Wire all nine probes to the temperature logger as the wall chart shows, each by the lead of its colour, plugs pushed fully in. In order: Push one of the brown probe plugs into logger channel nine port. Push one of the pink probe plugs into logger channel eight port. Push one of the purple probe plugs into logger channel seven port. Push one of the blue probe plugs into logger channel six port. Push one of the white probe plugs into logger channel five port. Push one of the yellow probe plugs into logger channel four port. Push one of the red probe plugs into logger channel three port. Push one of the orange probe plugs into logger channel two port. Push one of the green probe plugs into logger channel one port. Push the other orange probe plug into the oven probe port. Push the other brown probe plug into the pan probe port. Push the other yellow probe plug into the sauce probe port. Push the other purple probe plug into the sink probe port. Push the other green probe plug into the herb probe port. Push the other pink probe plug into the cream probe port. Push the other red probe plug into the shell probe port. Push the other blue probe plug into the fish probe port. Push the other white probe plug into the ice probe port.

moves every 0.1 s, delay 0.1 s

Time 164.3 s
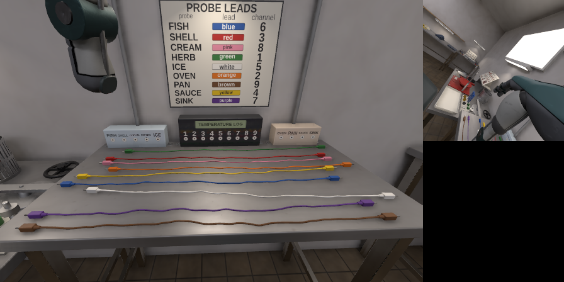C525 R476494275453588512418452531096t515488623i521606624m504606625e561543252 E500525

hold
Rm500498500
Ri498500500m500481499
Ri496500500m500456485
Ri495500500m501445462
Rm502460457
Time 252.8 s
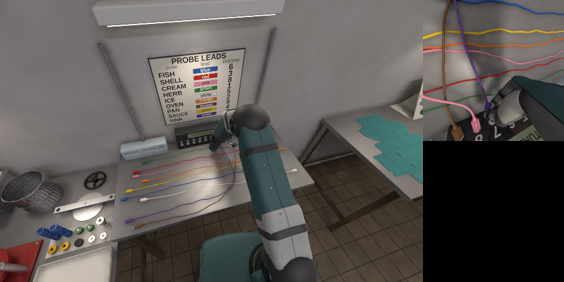C549 R512692418531553579437574475000t516536624i516558626m506545562e526574331 E500548

Rt502516494m500500501
Rm500500501
hold
hold
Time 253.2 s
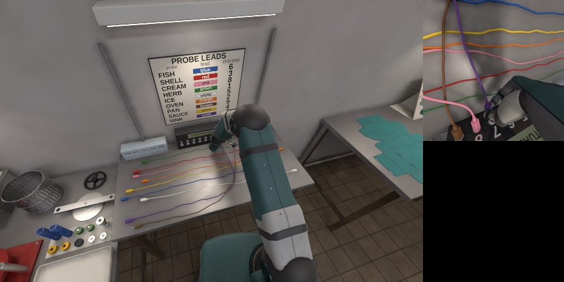C549 R512692418531552579437574476001t517536624i517558627m506545563e526574331 E500548

hold
hold
R497500502501500501500
R495500504502501501500
R496500505
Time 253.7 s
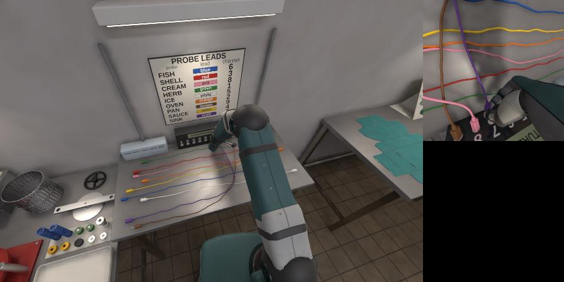C549 R511692419531552580437574477001t517536624i517558627m506545563e525574331 E500548

R498499505
R498499505500500500500
R498500505
R498500505
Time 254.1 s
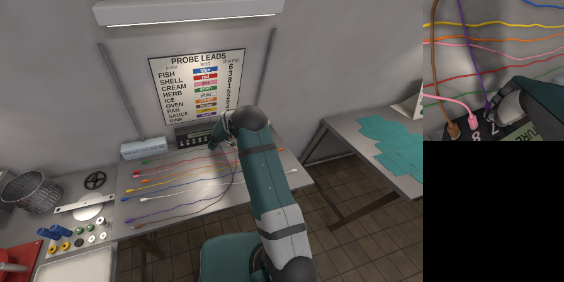C549 R510692421531552580436573477000t517536624i517558627m506545563e525575332 E500548

R499500505
Rt501519493i503478491
Rt501522492i503475489
Rt502525490i504471487
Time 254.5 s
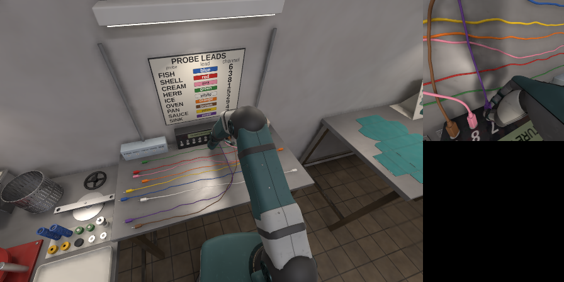C549 R509692422531552580436573477000t518537624i518558627m506545563e525576332 E500548

Rt502528487i503469484
R500500503t503532484i505465481
R500498505
R500497507
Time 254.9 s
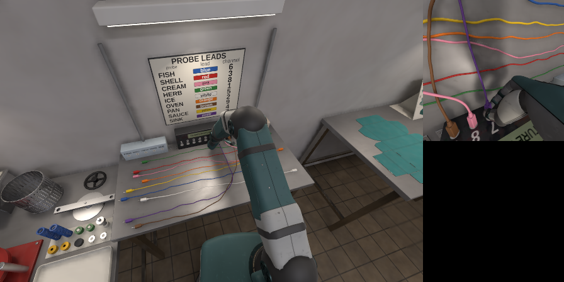C549 R509692422531552580436573477000t518537624i516558627m506545563e525576332 E500548

R500498507
R501497508
R501497510
R500497511
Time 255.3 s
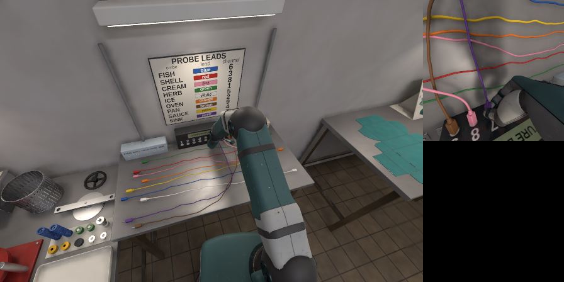C549 R509692423531552579436573476000t518538624i516558627m506545563e525577333 E500548

R500497512
R500498510t501530485
R501497508
hold
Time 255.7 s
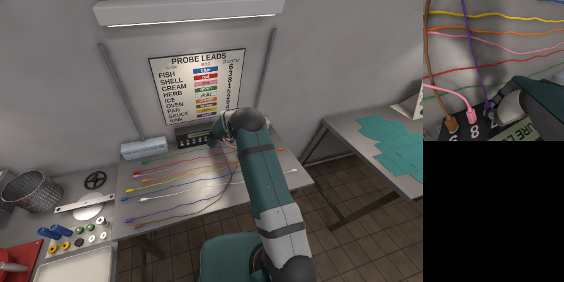C549 R509691425531553579436573476000t519538624i516559627m506545563e525578333 E500548

hold
R500499504t500516494i503480493
R500500500t500499500i500499500
Rt500498500i500502500
R501500501t500496500i499504500
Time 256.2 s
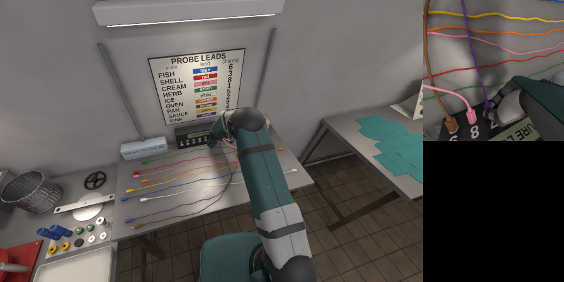C549 R509691424531552580436573477001t519536624i516560627m506545563e525577333 E500548

Rt499493500i499508499m500500502
R500500500500499500500t497492500i499506498m500498506
Rt497496500i499502498m500499504
Ri500499499m500499506
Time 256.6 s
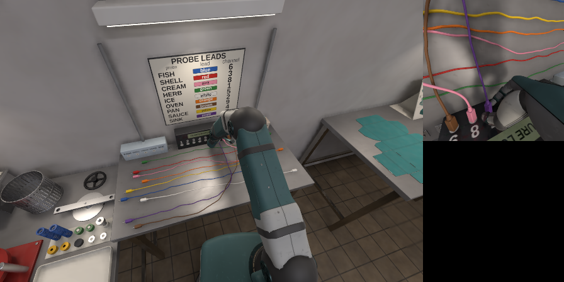C549 R509691424531552580437574477011t517529624i515567626m507544566e525578333 E500548

R500498498t499498500i500501500m500501504
R499493491i500501500m500501504
R497486483501501502500m500500502
R499477479501505504500m500500502
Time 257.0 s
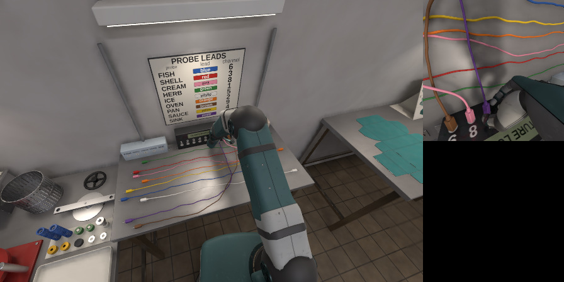C549 R509690423530552580436574477013t516528624i515567625m507544571e525576331 E500548

R503470478500510507500i500499500
R508469478500513509500m500500502
R512472479501514509500
R518478483501515509500
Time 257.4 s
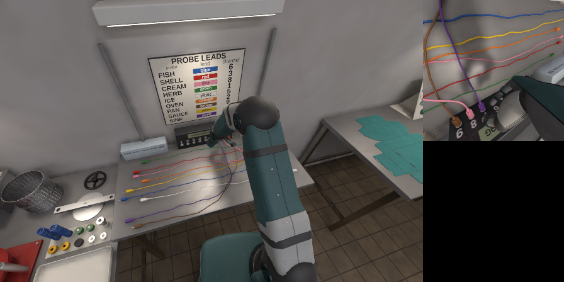C549 R510677412537554576426566489013t516527624i515567625m507544573e526563323 E500548

R523486486501515509500
R527494489501515508500
R530498491501515508500
R531500492501516507500
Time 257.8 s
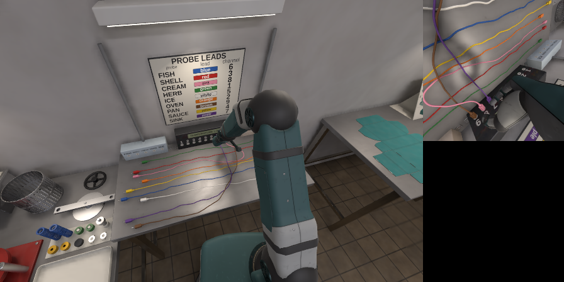C549 R521672406546558567417556508013t516527624i515567625m507544574e531555317 E500548

R532501492501516507500
R532501492501516507500
R532501493502515507500
R532501493502515507500
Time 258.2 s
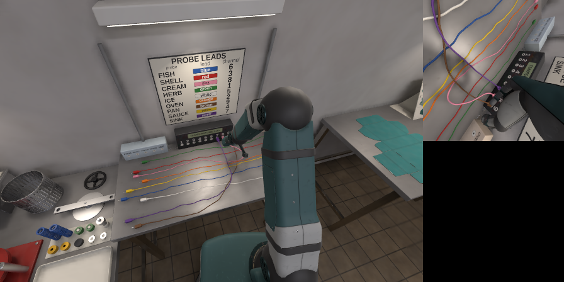C549 R533672402553563558416547526013t516527624i515567625m507544574e537553315 E500548

R532501492502516508500
R532501492502516508500
R532501493502515507500
R532501493502515507500
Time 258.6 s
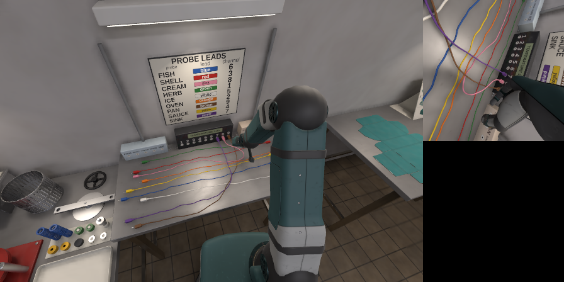C549 R547673398557568546420536548013t516527624i515567625m507544574e543552314 E500548

R532501493503515507500
R532501492503515507500
R532502492503515507500
R531503492504515507500
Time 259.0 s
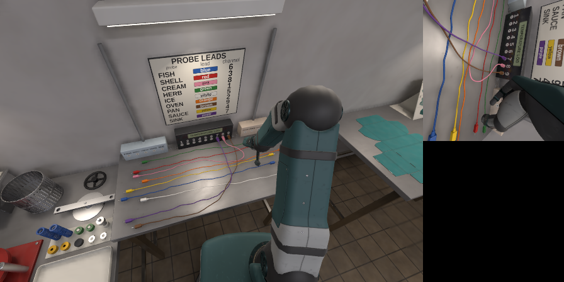C549 R562674394559573534431523568013t516527624i515567625m507544574e548551313 E500548

R530505492504515508500
R530509493504515508500
R529512493504515507500
R527514493504514507500
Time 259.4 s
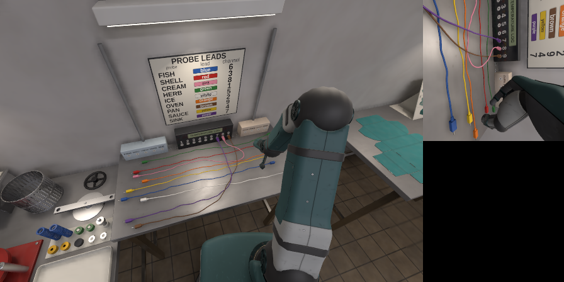C549 R574677391557578525447511584013t516527624i515567625m507544574e554552314 E500548

R524515494504512506500
R520515495503510505500
R517513496502508504500
R514510496502505502500
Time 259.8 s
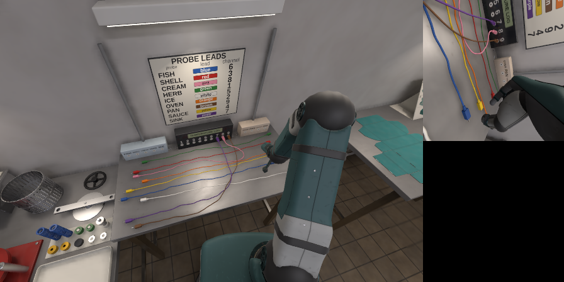C549 R583683389553582520460504592013t516527624i515567625m507544574e560557318 E500548

R510508496501503500500
R505505498500501500500
hold
hold
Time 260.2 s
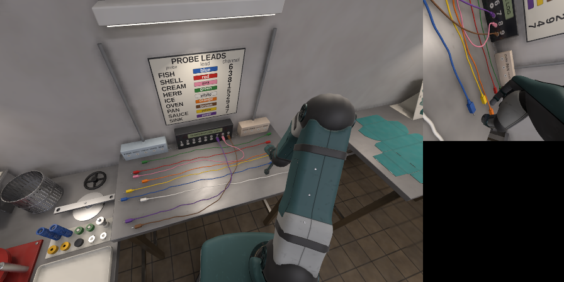C549 R587687387553583518465501594013t516527624i515567625m507544574e562559320 E500548

hold
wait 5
R501510500
R501521501500501501500
R501525502
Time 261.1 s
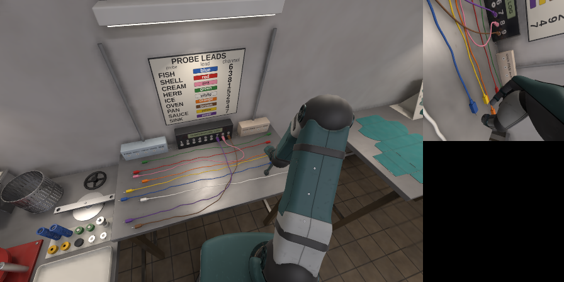C549 R587690388553583518465502594013t516527624i515567625m507544574e563560321 E500548

R500523501499501501500
R500518500
R500514500
R500508500
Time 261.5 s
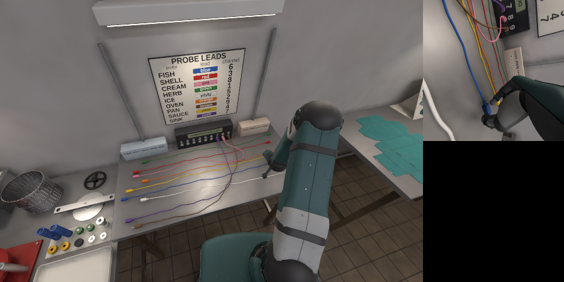C549 R587699388552584517466502594013t516527624i515567625m507544574e565568326 E500548

hold
R500503499500500500500t500503501i501497501
hold
Rt500504500i500496500
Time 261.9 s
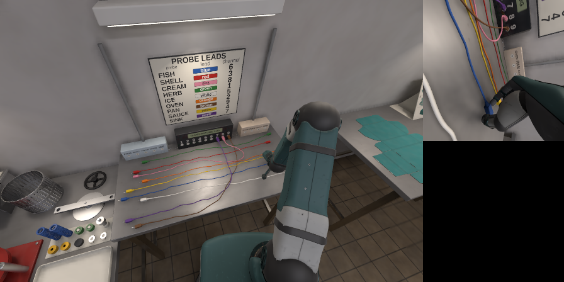C549 R588700388552583518467501594012t515528624i515566626m507544574e565569328 E500548

R500503499t500506500i501493500
Rt500506500
Rt500505500i501492500
Rt500505500i501490499
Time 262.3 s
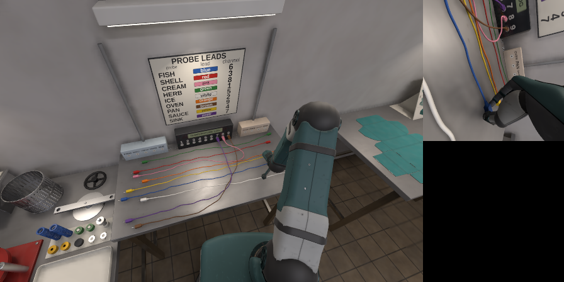C549 R587700388552583518466501594005t515534625i515563627m507544574e565569328 E500548

Rt500505500i501489499
Rt500501499
Rt501513495i503481493m500500499
Rt503525489i506470486m500500497
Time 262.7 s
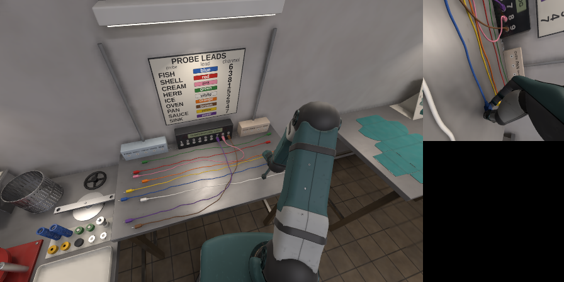C549 R587699388552583518466501594001t515535625i515560627m507544574e565569328 E500548

Rt505534483i508464480
Rm500500497
Rm500500497
Rt504532485m500500497
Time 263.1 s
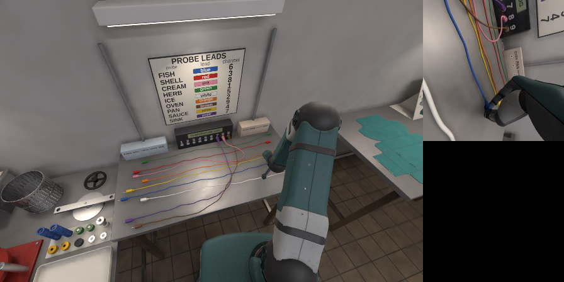C549 R587699388552583518466501594000t515537624i516558627m507544570e565569328 E500548

Rm500500497
hold
R500498498t505532484m500500497
R500488498
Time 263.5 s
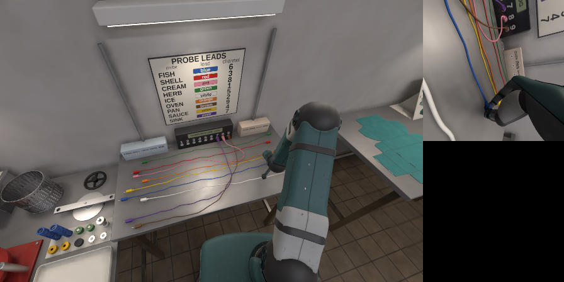C549 R587699388552583518466501594000t515537624i516558627m507544567e565569327 E500548

R497477501498498499500t504529486i507467483m500500497
R490470503497494497500t503522491i505474488m500500497
R483468504496490495500t502515495i503481493
R479468505494487493500m500501498
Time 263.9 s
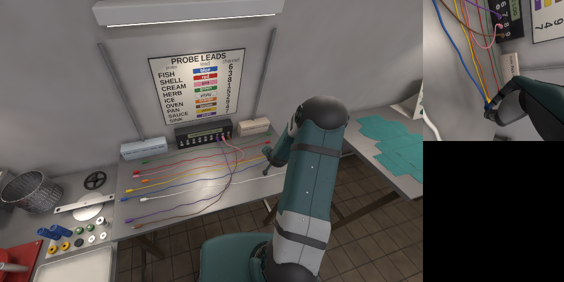C549 R584689389554582518461505592000t515537624i516558627m507544563e562562322 E500548

R476469506494486493500t502516494
R475471506494486493500t503520492i504478491m500501500
R474475506494485493500t503517494i504481493
R472479506494485493500i503481493
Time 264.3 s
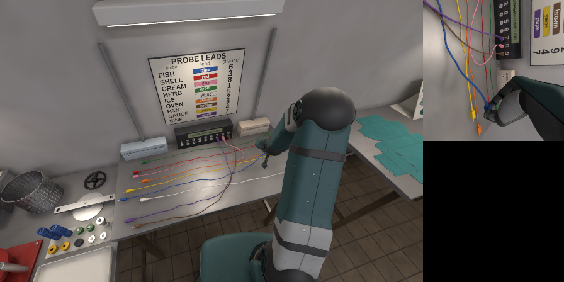C549 R574676391558578524443518580000t515536624i517558627m507545562e555552314 E500548

R471484506495485494500
R470489506495485494500
R469492506495485494500
R468495506496484494500
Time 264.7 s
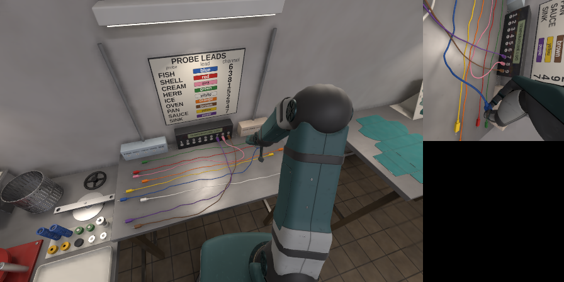C549 R562669394560574531429531563001t515536624i516558627m507545563e549548310 E500548

R467498506496484494500
R466500506496484494500
R466502506497484494500t504520492i504478491
R465503506497484494500t504523491i505475489
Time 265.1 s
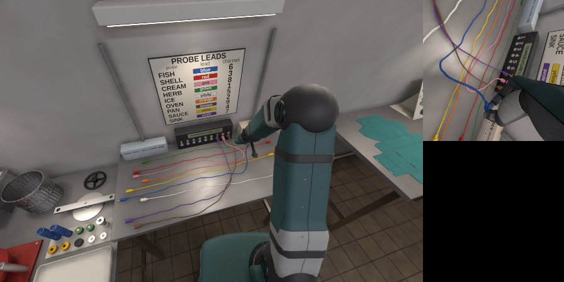C549 R547668397558570541419542542001t515536624i516558627m507545563e544548310 E500548

R465504506497484494500t504526489i505472487
R465505506497484494500t504523491i504475489
R465507505497484494500t504526489i505472488
R465508505497484494500t505529487i506469485
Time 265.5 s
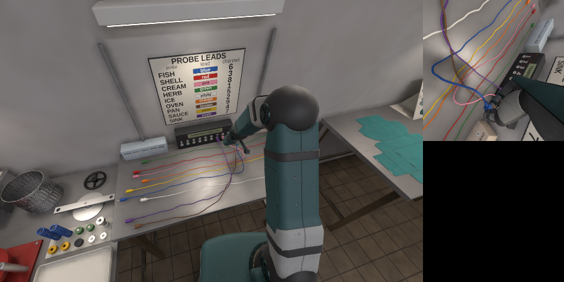C549 R532670400553567552416551520000t515536624i517558627m507545563e538551313 E500548

R466510506497484494500t505532485i506466483
R467514506497484494500t506534483i507465481
R469520505498485494500
R472525504498484494500
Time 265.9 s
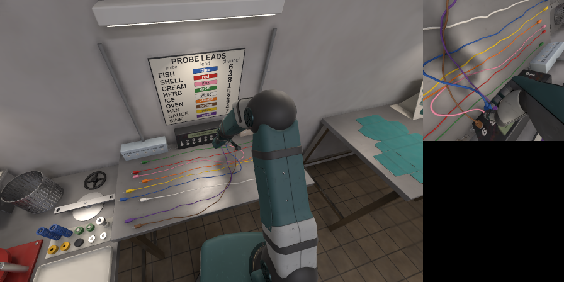C549 R518675403546565561420560497000t515537624i516557627m507545563e531556317 E500548

R474529506498485494500t505533484
R475531510498486494500
R480526515498490496500
R485517521499495498500
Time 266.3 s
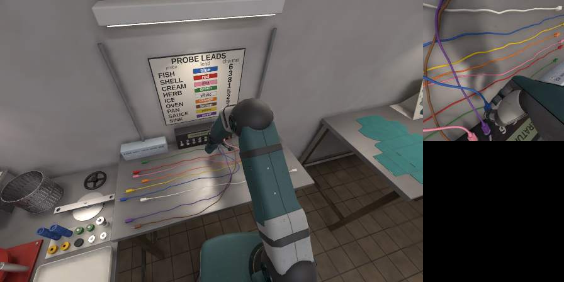C549 R507688407537563568428566478000t515537624i516557626m507545563e524566324 E500548

R490509521500498499500
R493504517
R496502511
R498501504t505527488i506472486
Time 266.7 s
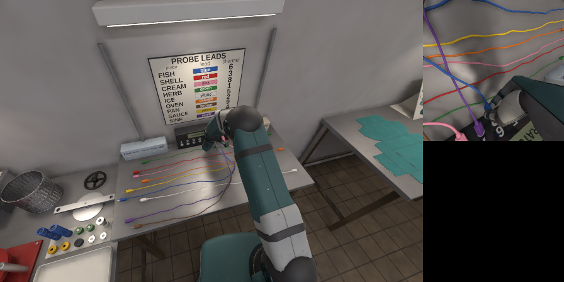C549 R503692415536563569430567476000t515537624i516557626m507545563e522574330 E500548

Rt504519493i504479492m500500499
Rt503517494i503483493
Ri502482493
Rt503517494i499481492
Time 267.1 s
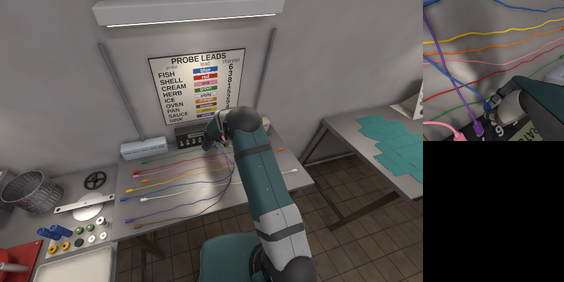C549 R503692415536563569430567476000t515536624i518558627m507545562e521575330 E500548

hold
hold
Ri503482494m500500501
hold
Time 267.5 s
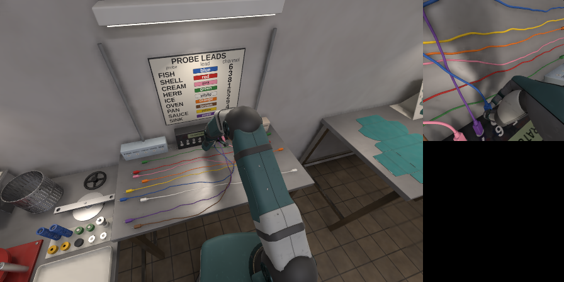C549 R503692415536563569430567476001t516536624i516558626m507545562e521575330 E500548

hold
hold
hold
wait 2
R498499503500499500500
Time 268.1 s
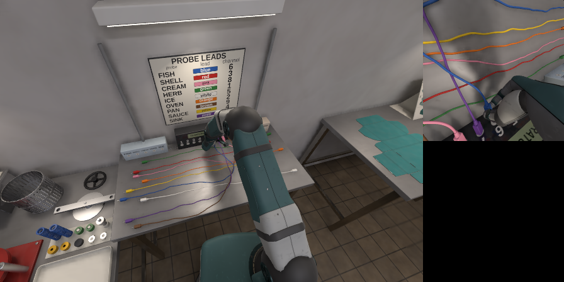C549 R503692415536563569430567476001t516536624i516558627m507545562e521575330 E500548

R496498505
R496499506
R498500505
R499500504
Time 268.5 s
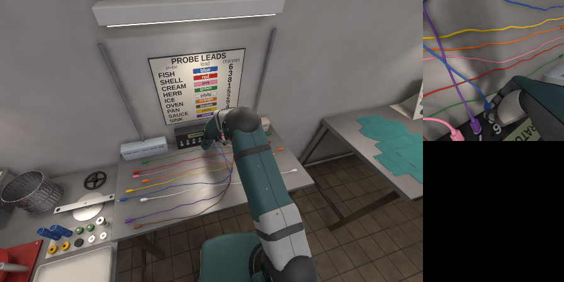C549 R501692417536563569430567475001t516536624i516558627m507545562e521576331 E500548

R499500504
R498500505
R498499506
R499499504500500500500t502520492i504478491
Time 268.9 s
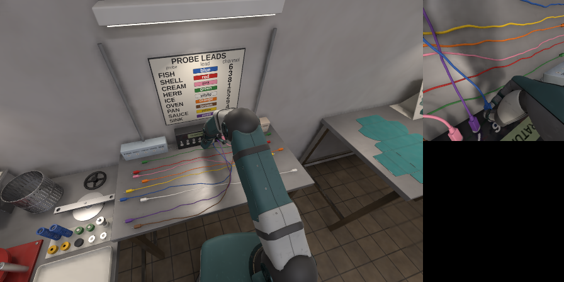C549 R501692419536563569430567475001t517536624i516558627m507545562e521578332 E500548

Rt502523491i505475489
Rt502526489i505472487
Rt502529487i506469485
R501499503t503534483i507465481
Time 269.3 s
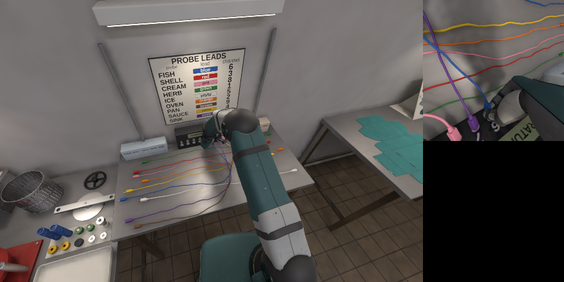C549 R500692420536563569430567475000t517536624i516558626m507545563e520578332 E500548

R501499505
R501499506
R501498507t504532484
R501498508
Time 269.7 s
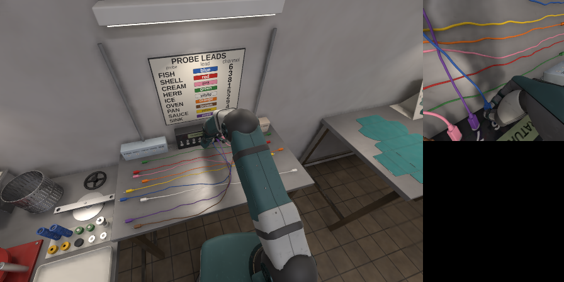C549 R501692420536563569430567475000t517537624i516558627m507545563e521579332 E500548

R500498509
R500498511501500500500
R500498512
R500498511
